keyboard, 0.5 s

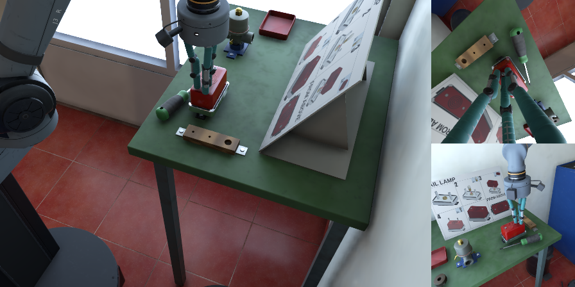R -21 618 687, -1 100 0, -97 -1 23, 14. Camera 706, 1 77 64, 100 -1 0

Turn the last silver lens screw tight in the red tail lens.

> e1 x14
